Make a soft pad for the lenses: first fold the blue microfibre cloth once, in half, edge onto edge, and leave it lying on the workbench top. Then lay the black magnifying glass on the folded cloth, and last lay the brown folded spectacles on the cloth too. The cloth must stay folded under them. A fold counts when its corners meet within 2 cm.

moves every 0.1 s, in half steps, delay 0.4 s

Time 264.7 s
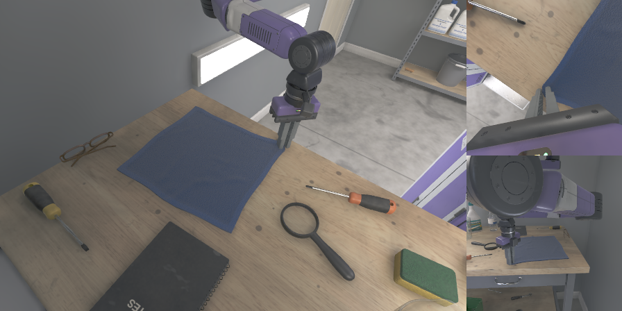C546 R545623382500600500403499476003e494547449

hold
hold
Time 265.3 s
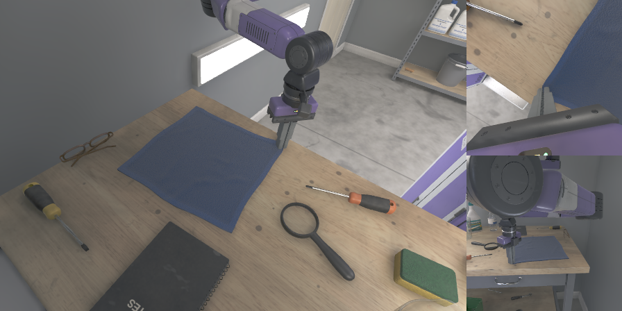C546 R544623382500600500403500476003e493546450

R410454475
R402458472
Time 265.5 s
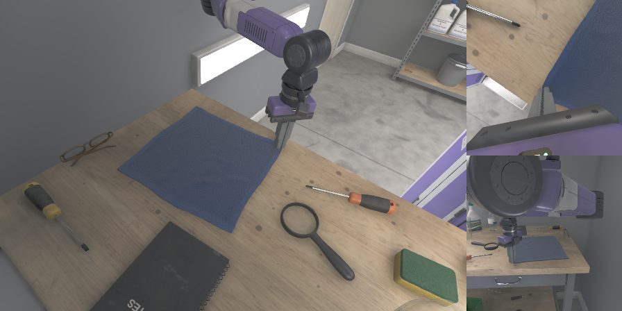C546 R539620380500600500403500476003e493544451

R399464469500496500500
R398470463500490500500
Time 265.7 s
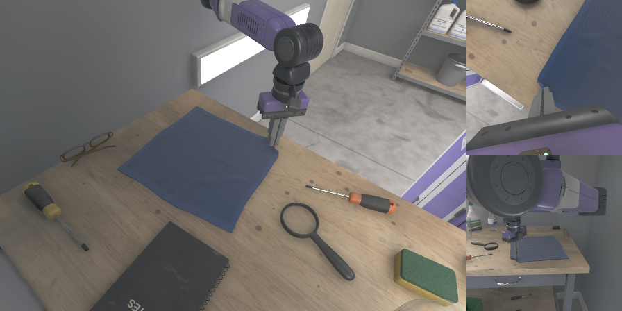C546 R530615378500600500403500476003e492540453

R401482452500478500500
R411492438498466502500e504496454
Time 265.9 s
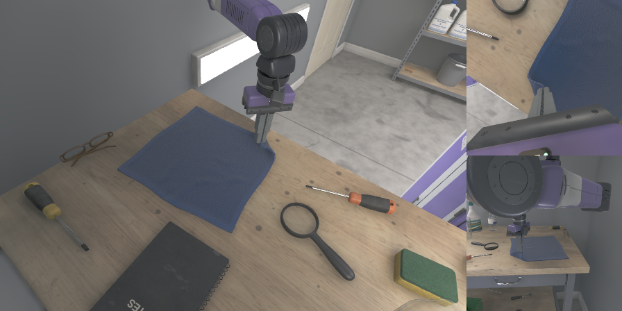C546 R521612376500600500403500476003e491536455

R433498418498458502500
R457498405498450502500e517510410
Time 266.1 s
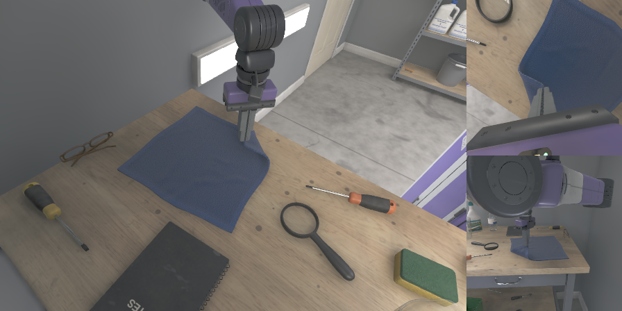C546 R510609372501600500404501472003e491533454

R483498395498442502500e525506398
R504500395498432502500e533512397
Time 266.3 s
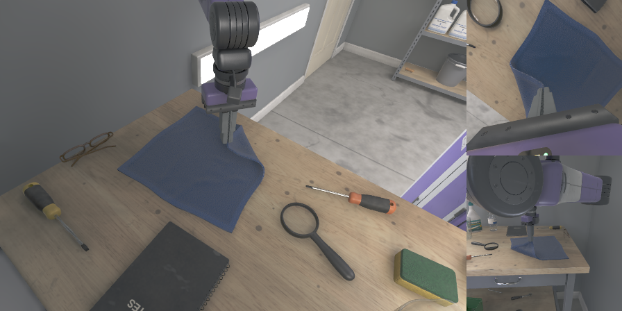C546 R500608365501600500408501461003e491532450

R519496402498422502500e536508404
R532498411498414502500e538506414
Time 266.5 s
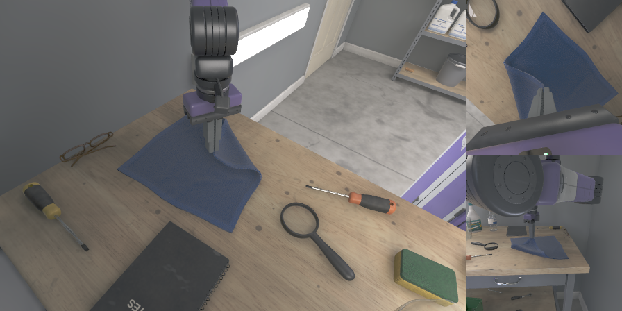C546 R493608353501600500420501441003e492533440

R546498418498410502500e541506417
R551498425498410500500e541502427
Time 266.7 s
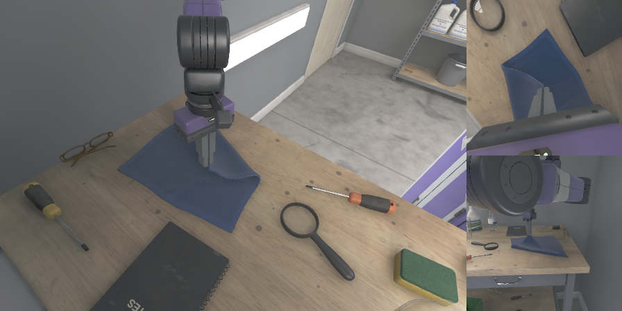C546 R494608341501600500438501422003e496534429

R550498438498418500500e539508436
R541498452498430500500e532506452
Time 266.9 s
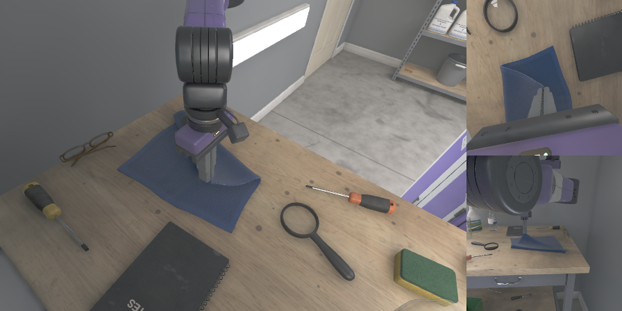C546 R496608334500600500459501409003e500534419

R525498474500458500500e521502473
R508496492498486502500
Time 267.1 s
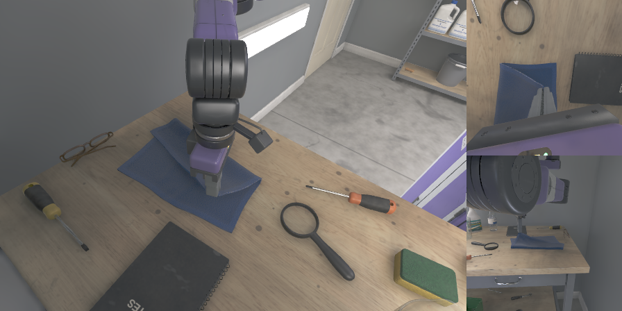C546 R501608326500600500491500400003e504534411

hold
hold
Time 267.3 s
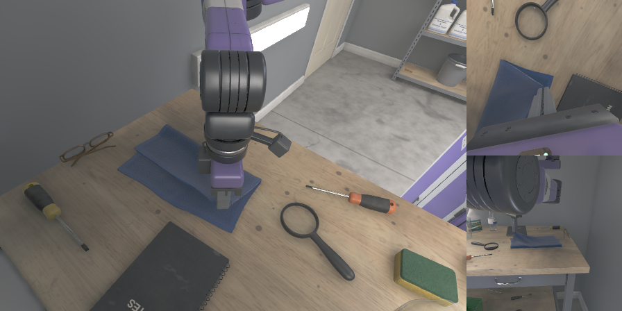C546 R506608320501600500518500402003e508535405

R504522501
R506546501
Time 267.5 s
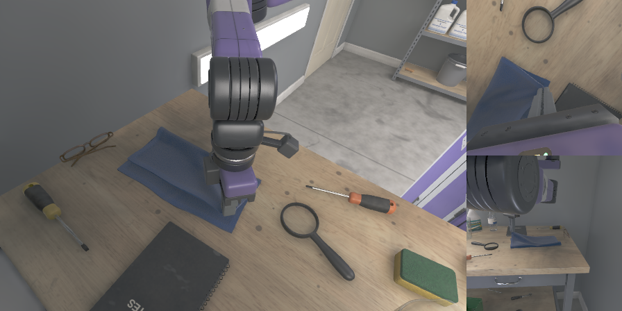C546 R507608319500600500524500403003e509535404

R508554500
R509548502500500500514
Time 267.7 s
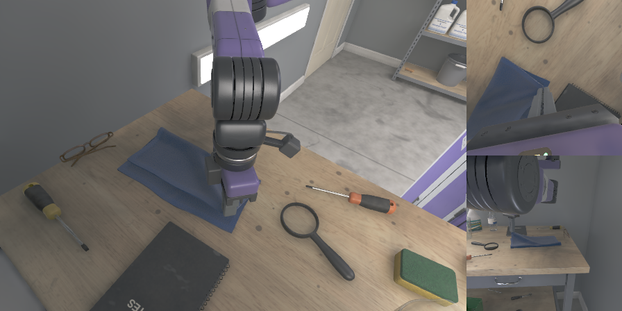C546 R507608318500600500524500403003e508535404

R507528503
hold
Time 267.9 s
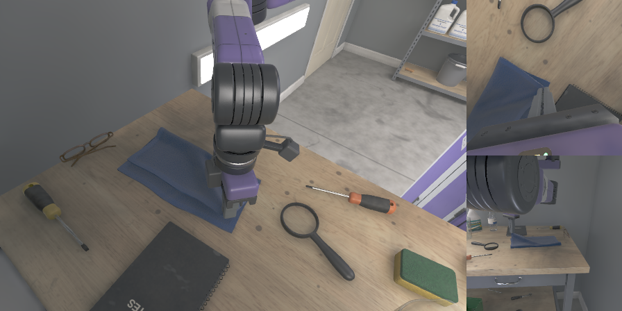C546 R507613318500600500524500403003e509538404

hold
R500494500
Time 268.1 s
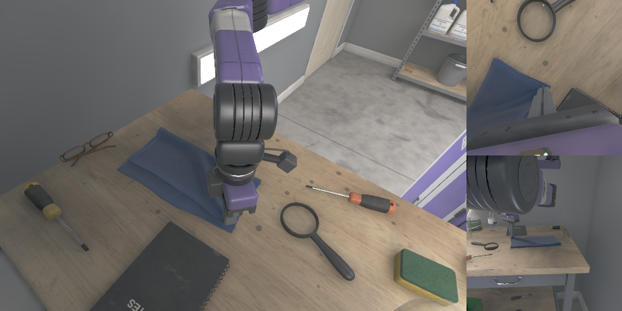C546 R508620319500600500524500403003e510541403

R503488495
R506482489
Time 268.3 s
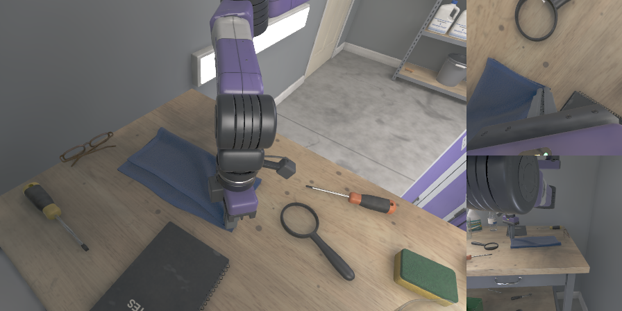C546 R508620319500600500524500403017e510541403

R507488484
R507500484
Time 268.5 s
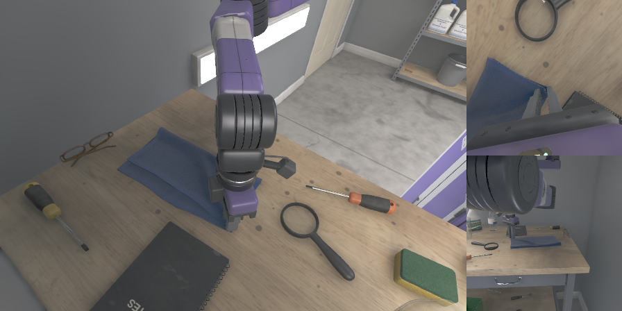C546 R508620318500600500524500403017e510541403

R505514485
R505520487
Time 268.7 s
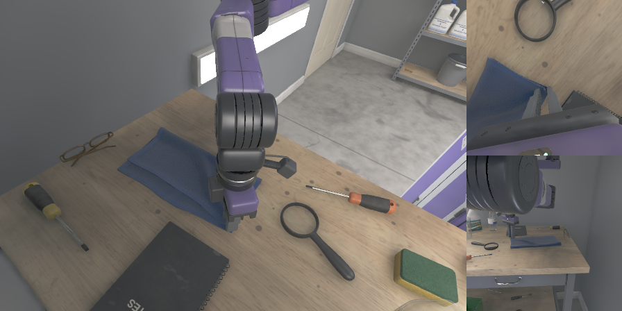C546 R508618317500600500524500403017e511540402

R505514495
R502502500
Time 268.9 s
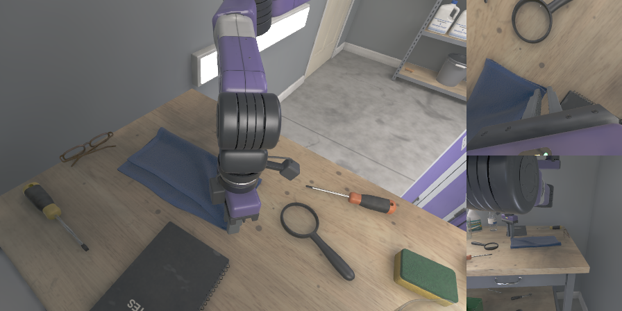C546 R509618315500600500524500403017e512540400

hold
hold
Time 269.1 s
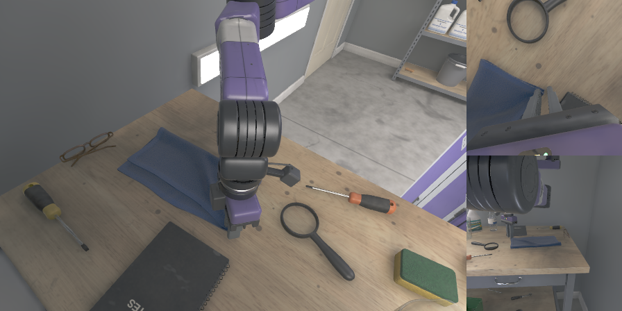C546 R509621314500600500524500403017e514541398

R500474502500504500500
R497450505500510500500
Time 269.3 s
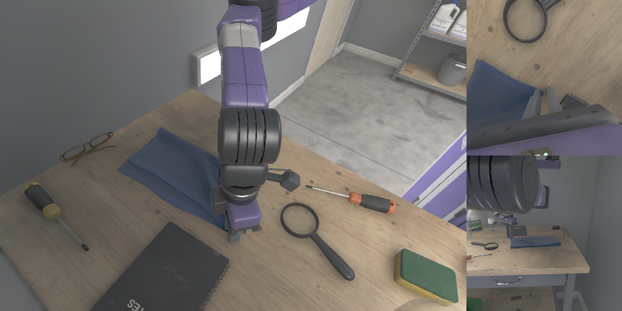C546 R509622314500600500524500403017e515542398

R481442514500518500500
R460450531500528500519
R433466549500544500500
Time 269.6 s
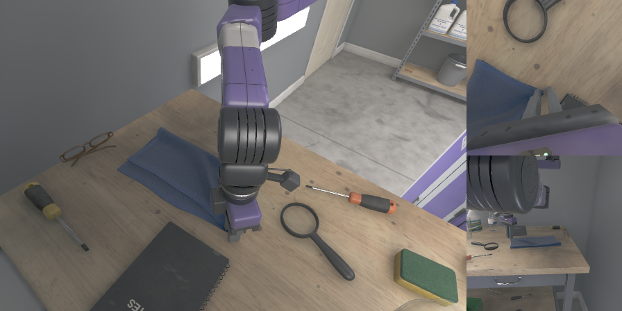C546 R509620314500600500523500403017e514541398

R414486564500556500500
R404494568500562498500
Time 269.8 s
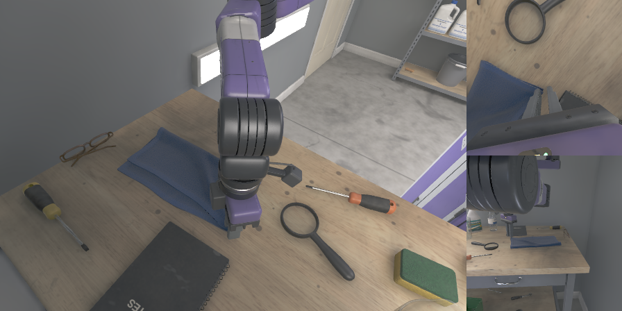C546 R508615314500600500519500402017e512538400

R404496568500564498500e467510556
R404498568500564500500
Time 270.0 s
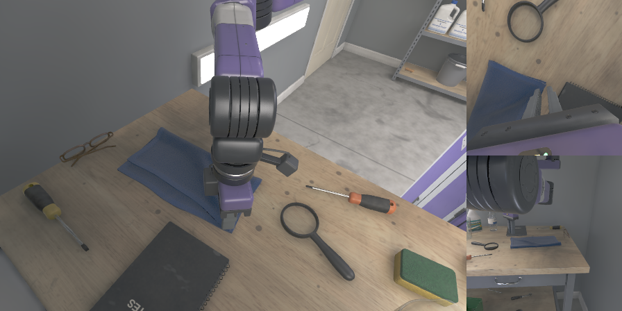C546 R503610318500600500507500400017e508536405

R405500570500564502500
R405498570500564502500
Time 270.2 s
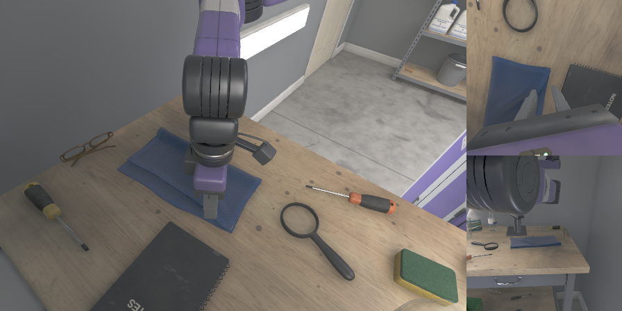C546 R490610327500600500478500402036e504536412

R404496568500564500500
R404496568500564500500
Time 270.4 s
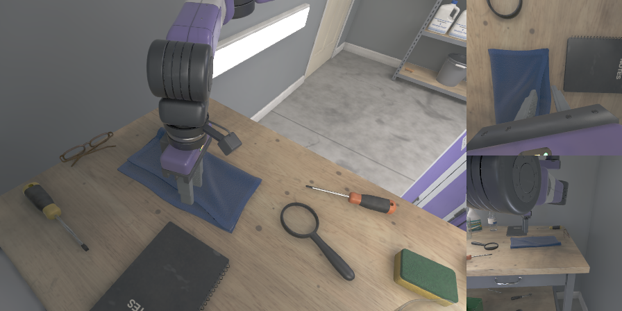C546 R480610335500600500455500411036e500537418

R408500567500560500500
R421514558500550500500
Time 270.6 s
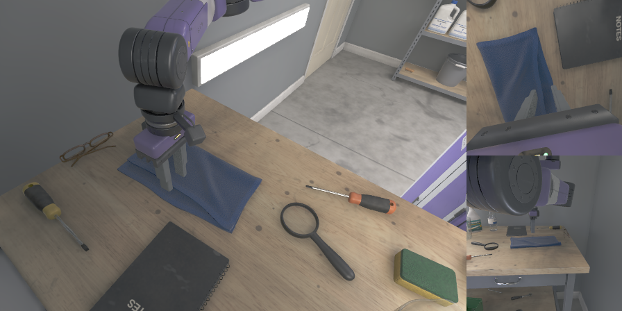C546 R469610343500600500435500424036e498537423

R437528547500540502500
R463542527500526502500
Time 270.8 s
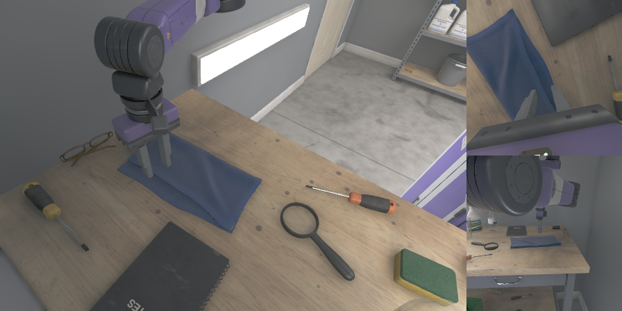C546 R459610350500600500418500442036e497536427

R487548513500512502500
R498538502500504502500
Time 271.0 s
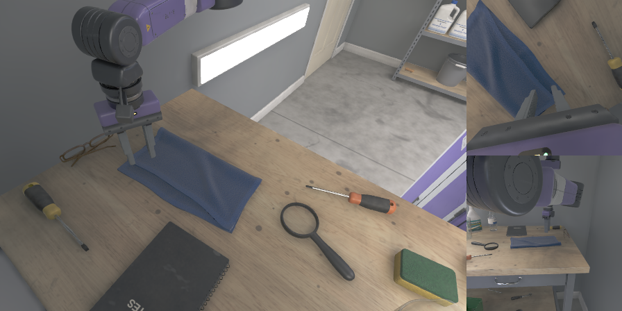C546 R451610356501600499410500456036e496537429

R500524502500502502500
R500508500500502500500
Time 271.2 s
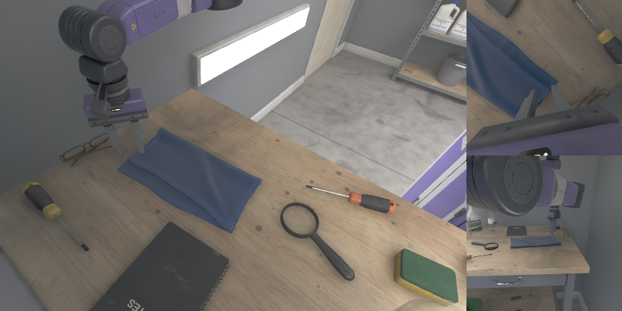C546 R445614360500600500405500469036e497539428

hold
R502500502500500502497
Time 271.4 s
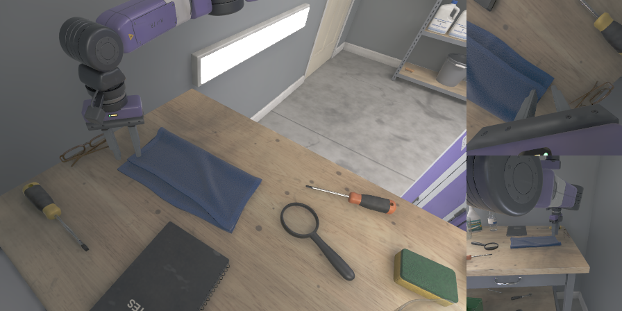C546 R444620361500600500404500472036e497541427

R502500502500500502509
R502500500500500500490
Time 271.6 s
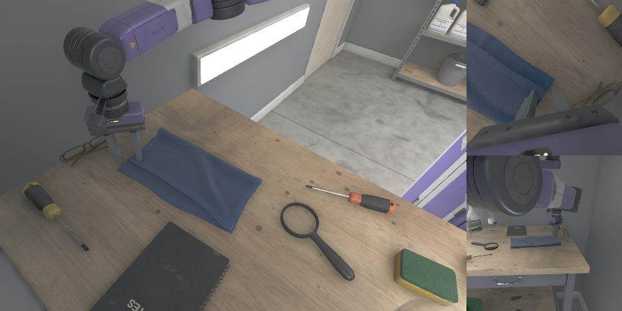C546 R444622361500600500404500473036e498541426

hold
R502500500500498502503
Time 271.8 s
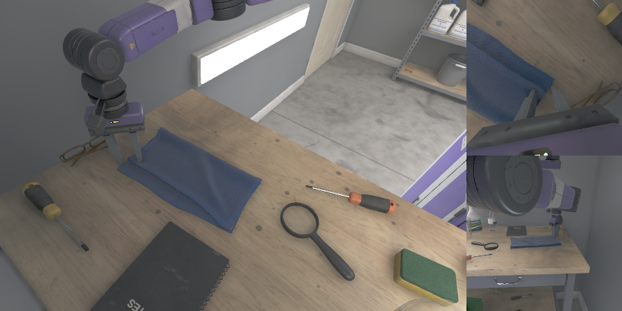C546 R444622361501600500404501473036e498541426

hold
hold
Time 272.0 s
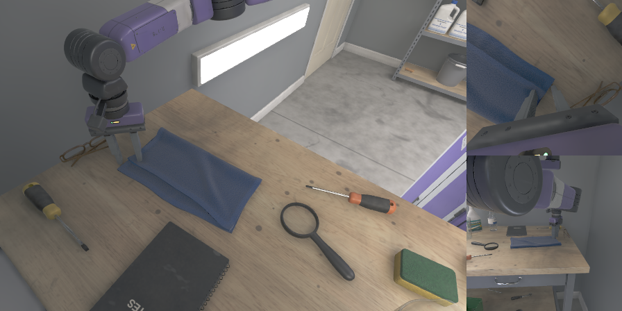C546 R444622361501600500404501473032e498541426

R502500502498500500500
hold
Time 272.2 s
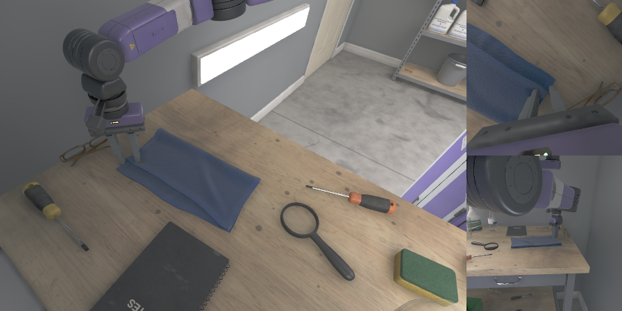C546 R444622361500600500404501473026e498541426

R505500503500500500490
R509500502500500500490
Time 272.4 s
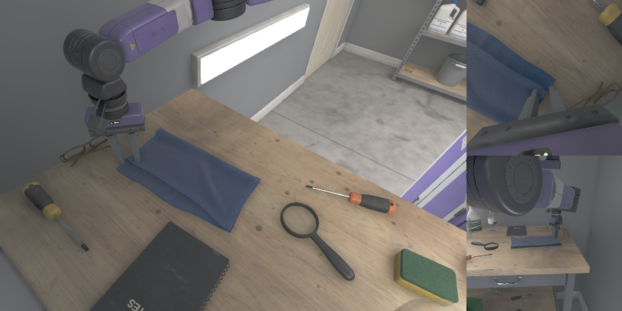C546 R444622361500600500404500473035e498541426

R513500503500498500490
R513500503500498500490
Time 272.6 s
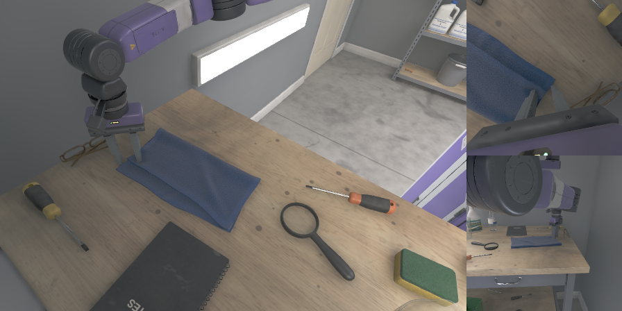C546 R444622361500600500404500473035e498542427

R513500505500500500490
R511500504500500500494
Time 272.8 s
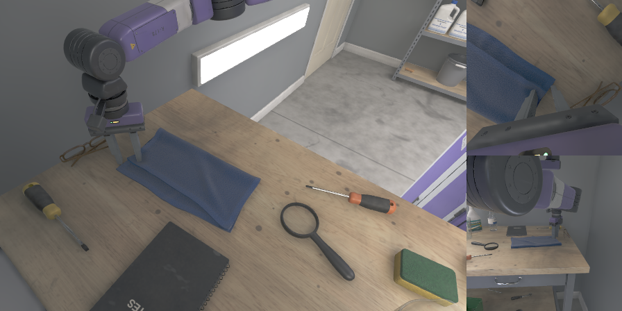C546 R445622361500600500404500473025e498542427

R511500504500500500493
R511500504
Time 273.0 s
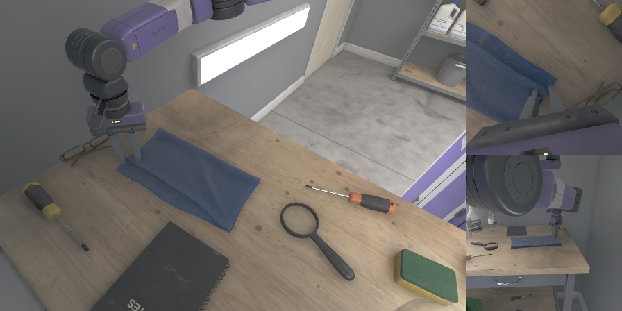C546 R446622361500600500404500473015e497542429

hold
hold
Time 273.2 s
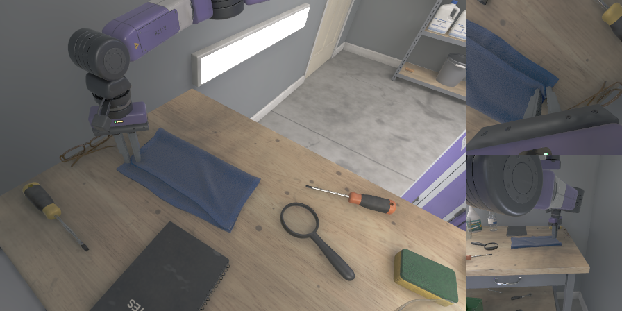C546 R447622362500600500404500473007e497542430

hold
R503484497500500500500
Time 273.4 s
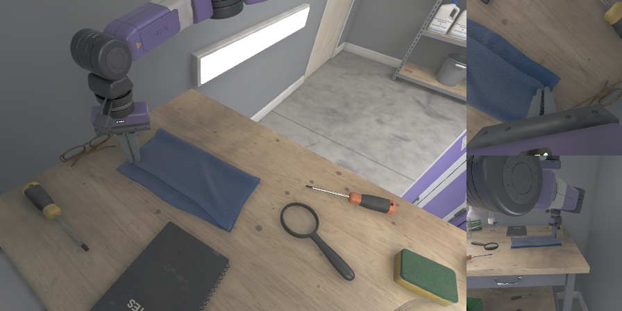C546 R447622362500600500404500473005e496542431

R503468493500502500500
R499458486500502500495
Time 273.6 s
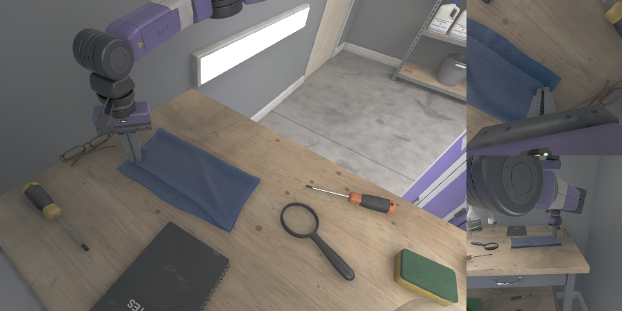C546 R448622362500600500404500473005e496542431

R492456481500502500500
R484466473500502500500
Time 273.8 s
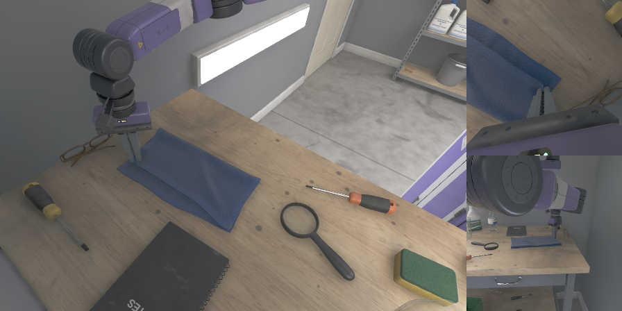C546 R448620361500600500404500473005e496542431

R483478471500502500500
R492488481500502502500
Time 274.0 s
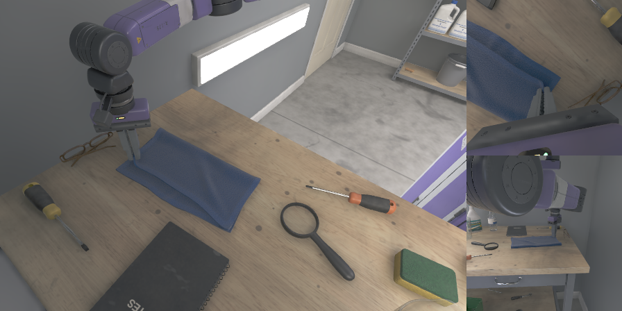C546 R447617360500600500403500474005e496539430

R497494495
hold
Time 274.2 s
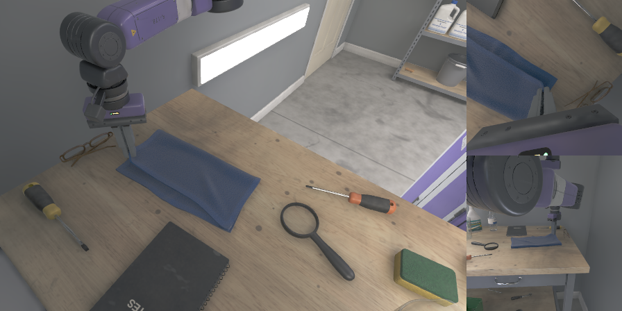C546 R445613357501600500403501475003e498537424

hold
hold
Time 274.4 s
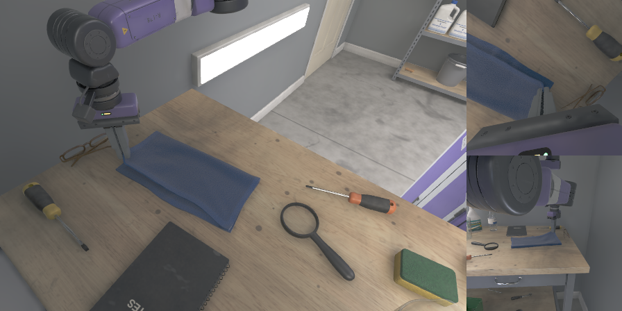C546 R444612355500600500403500476003e500536419

hold
R498514498495500505500
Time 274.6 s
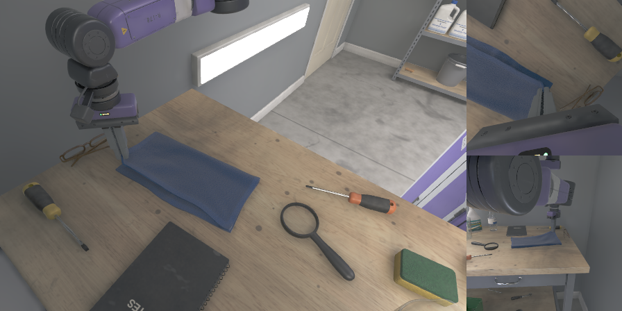C546 R444612355500600500403500476003e500536419

R497530497490500512500
R497534497488500513500
R499528496490500512513
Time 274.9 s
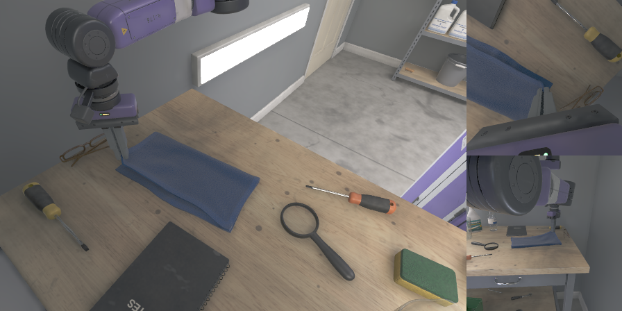C546 R444613355499600500403499476003e500536419

R501514496
hold
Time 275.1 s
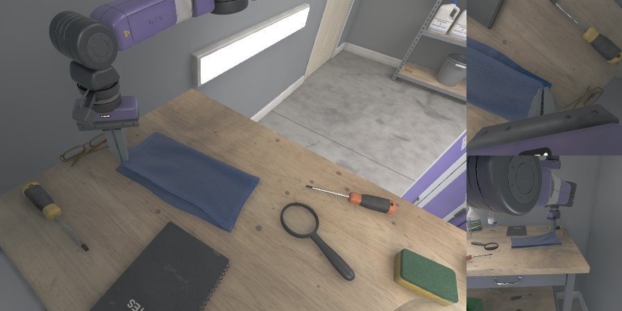C546 R443617354494600496403493476003e498538424

hold
R500496502
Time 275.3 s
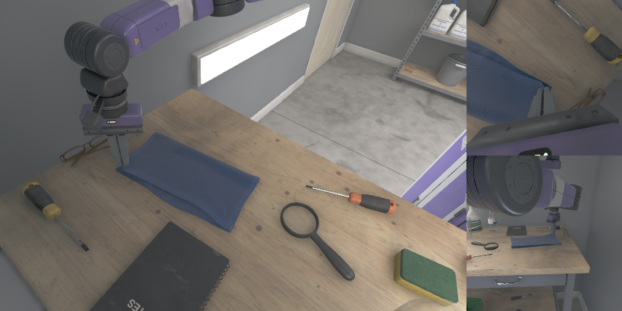C546 R443620354490599493404489476016e497541428

R492486500
R485476497
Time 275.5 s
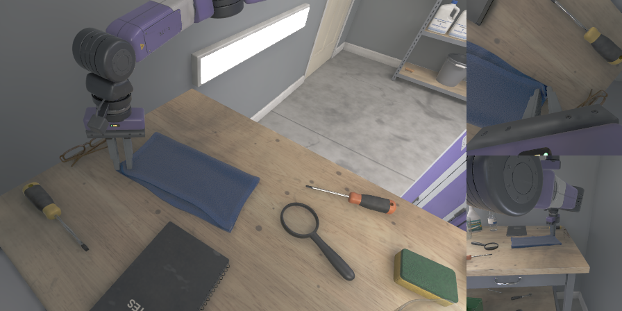C546 R443620354490599493404489476016e497541429

R482484494
R483500496
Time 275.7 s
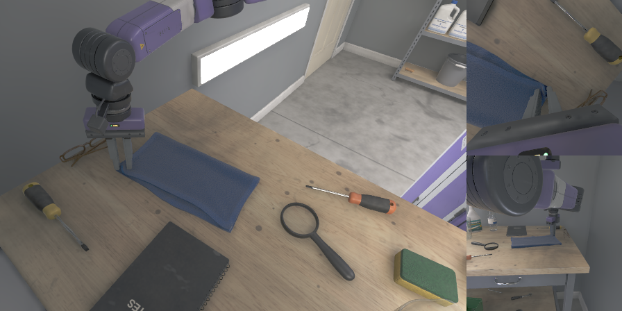C546 R443620354490599493404489476016e497541429

R485514497
R487518499
